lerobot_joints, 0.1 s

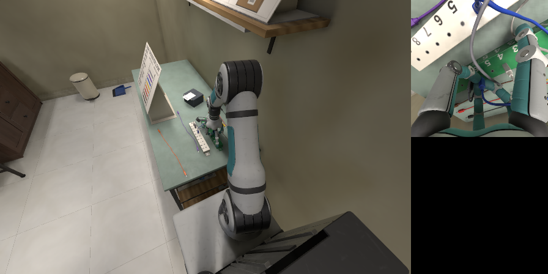R joints 17 36 105 -3 41 71, 553 -162 33, -3 -2 -100, 6 -100 2, 4, tips 0 -10 131, 95 -31 142, 6 10 132, -7 5 130, -93 -30 143. Torso joints 640. Base. Head -25 51. Camera 10 154 780, 57 -27 -78, -42 -91 0
{"j1.pos": 17.5, "j2.pos": 35.6, "j3.pos": 104.9, "j4.pos": -2.7, "j5.pos": 40.9, "j6.pos": 71.4, "grip.pos": 3, "thumb_x.pos": 0.0, "thumb_y.pos": -9.6, "thumb_z.pos": 131.1, "index_x.pos": 94.8, "index_y.pos": -31.3, "index_z.pos": 142.3, "middle_x.pos": 6.3, "middle_y.pos": 10.4, "middle_z.pos": 131.8, "ring_x.pos": -6.6, "ring_y.pos": 5.0, "ring_z.pos": 129.7, "little_x.pos": -93.1, "little_y.pos": -30.3, "little_z.pos": 143.2, "t1.pos": 639.8, "forward.pos": 0.0, "left.pos": 0.0, "turn_left.pos": 0.0, "pan.pos": -25.1, "tilt.pos": 51.2}

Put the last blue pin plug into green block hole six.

{"j1.pos": 17.5, "j2.pos": 35.7, "j3.pos": 105.3, "j4.pos": -2.8, "j5.pos": 40.1, "j6.pos": 71.6, "grip.pos": 12, "thumb_x.pos": 0.0, "thumb_y.pos": -17.8, "thumb_z.pos": 133.1, "index_x.pos": 109.3, "index_y.pos": -36.0, "index_z.pos": 132.0, "middle_x.pos": 10.4, "middle_y.pos": 14.0, "middle_z.pos": 132.9, "ring_x.pos": -10.5, "ring_y.pos": 14.0, "ring_z.pos": 132.9, "little_x.pos": -106.2, "little_y.pos": -34.4, "little_z.pos": 135.0, "t1.pos": 639.6, "forward.pos": 0.0, "left.pos": 0.0, "turn_left.pos": 0.0, "pan.pos": -25.1, "tilt.pos": 51.2}
